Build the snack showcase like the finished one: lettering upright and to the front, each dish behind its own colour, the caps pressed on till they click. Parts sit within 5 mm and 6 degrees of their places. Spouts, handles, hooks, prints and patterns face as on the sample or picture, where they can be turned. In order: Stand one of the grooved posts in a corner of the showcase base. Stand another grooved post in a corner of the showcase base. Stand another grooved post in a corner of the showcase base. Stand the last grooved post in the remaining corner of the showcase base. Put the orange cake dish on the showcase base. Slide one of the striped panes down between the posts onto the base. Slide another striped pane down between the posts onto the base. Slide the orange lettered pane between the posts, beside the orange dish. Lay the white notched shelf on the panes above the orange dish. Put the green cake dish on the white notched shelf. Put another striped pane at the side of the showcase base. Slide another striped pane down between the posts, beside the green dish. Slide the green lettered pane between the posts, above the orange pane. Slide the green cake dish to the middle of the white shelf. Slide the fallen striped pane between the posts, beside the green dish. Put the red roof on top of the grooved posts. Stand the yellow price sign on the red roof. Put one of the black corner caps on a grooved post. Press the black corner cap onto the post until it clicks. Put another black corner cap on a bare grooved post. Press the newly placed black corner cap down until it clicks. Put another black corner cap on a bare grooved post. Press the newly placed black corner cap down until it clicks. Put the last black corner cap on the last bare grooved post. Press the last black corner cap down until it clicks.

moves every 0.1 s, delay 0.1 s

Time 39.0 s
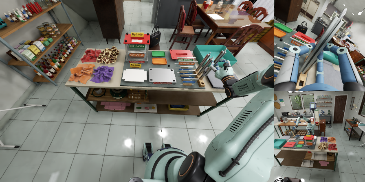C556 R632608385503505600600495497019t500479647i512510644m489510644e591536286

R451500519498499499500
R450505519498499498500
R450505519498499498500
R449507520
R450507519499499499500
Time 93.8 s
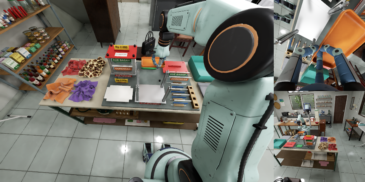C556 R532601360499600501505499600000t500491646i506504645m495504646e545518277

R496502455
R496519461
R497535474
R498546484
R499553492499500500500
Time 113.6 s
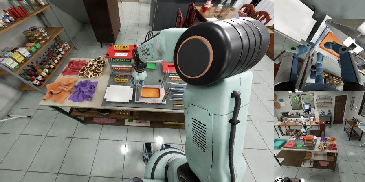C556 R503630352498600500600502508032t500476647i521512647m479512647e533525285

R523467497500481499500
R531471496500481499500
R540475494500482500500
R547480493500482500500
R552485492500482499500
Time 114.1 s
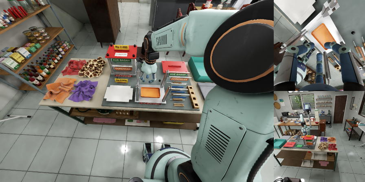C556 R521617350498600500592502539032t500476647i521512647m479512647e542517275

R553490493500483499500
R555492493500483499500
R555493492500482499500
R555493492500482499500
R554495492500482499500
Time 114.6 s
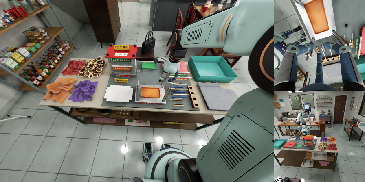C556 R553612345499600500572501569032t500476647i521512647m479512647e551513268

R551499493500481499500
R547504494500481499500
R542512494501481499500
R536519495501481499500
R530526495500481499500
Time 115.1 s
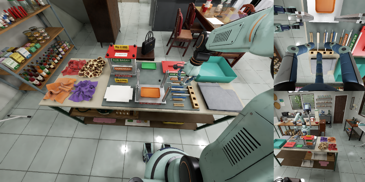C556 R575617342499600500546500589032t500476647i521512647m479512647e557514268

R524532497500481499500
R516539498500481499500
R511545498500482499500
R506545499501484499500
R501542500501486499500
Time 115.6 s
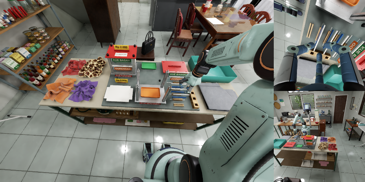C556 R583639341500600500513500599032t500476647i521512647m479512647e563520279

R500536500501491499500
R500529499500496500500
R500521499
R500515500
R499508500
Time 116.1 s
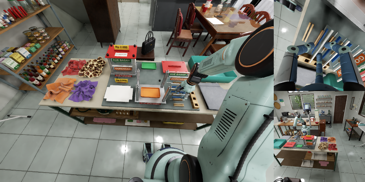C556 R583654341500600500504500600032t500476647i521512647m479512647e565526287

hold
hold
hold
Rt500505500i495497500m504498500
hold
Rt500505500i495497499m504497500
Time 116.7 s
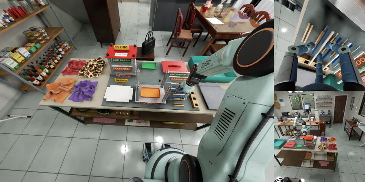C556 R583654341500600500505500600026t500479647i518511647m481511647e565526287

Rt500505500i495496499m505497500
Rt500505500i495497500m505497500
Rt500505500i496497500m505498500
Rt500505500i496498500m505497500
Rt500505500i495497500m505497500
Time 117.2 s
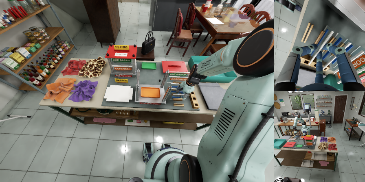C556 R583654341500600500505500600012t500487647i512507647m488507647e565526287

Rt500505500i495497500m505497500
Rt500501500i495497500m505497500
Ri494496499m501499499
Rt500506497i494496496m506496496
Rt500515492i486491489m515491489
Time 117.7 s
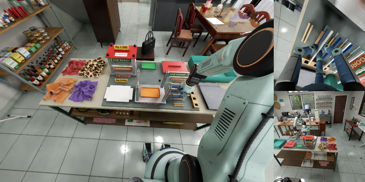C556 R583654341500600500505500600004t500488647i506505647m492505647e565526287

Rt500522487i478486482m523486483
Rt500522486i477485480m523485481
Ri478485481m522485482
Rt500521487m523486481
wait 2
R500492500
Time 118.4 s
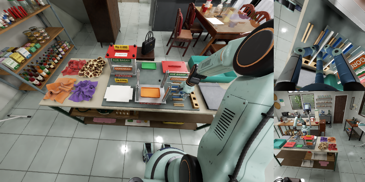C556 R583654340500600500505500600000t500491646i505504646m495504645e565526287

R500483500500499500500i477485481
R500478500500496500500
R500476500500493500500
R500470501500488500500
R500466501500484499500
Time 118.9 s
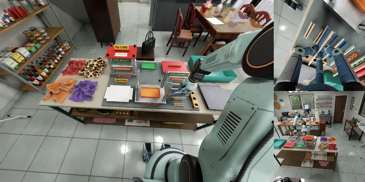C556 R583642341500600500494500600000t500491646i505504646m495504645e563521280

R500463500500482499500
R499462500499482500500
R499459501499481500500
R498458501499481500500
R495461501499482500500
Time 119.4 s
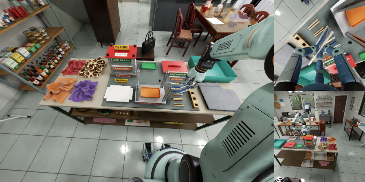C556 R583620341501600500460501592000t500491646i505504646m495504645e559515270

R493464502500482500500
R491466504500481500500
R489469504499481499500
R486472505499481499500
R485475505500482500500
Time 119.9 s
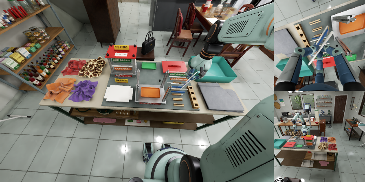C556 R577602343502600499430502572000t500491646i505504646m495504645e556512264

R483479505500482500500
R481481506499481500500
R479484507499483500500
R477487508500484500500
R472488509500484500500
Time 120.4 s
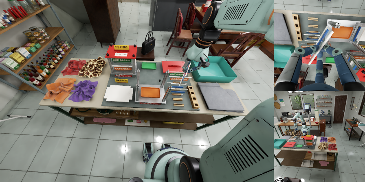C556 R567592346503600499411503545000t500491646i505504646m495504645e554511263

R469489510500484500500
R471493510500483500500
R477498508499482500500
R485503505499485500500
R492505503500488501500
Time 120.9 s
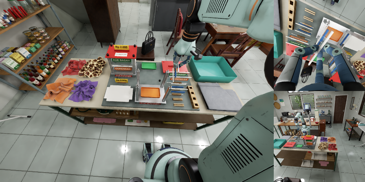C556 R553590351504600499401504513000t500491646i505504646m495504645e551512266

R496505501500492501500
R499504500500495500500
R500502500500497500500
R500501500
R500501500500499500500
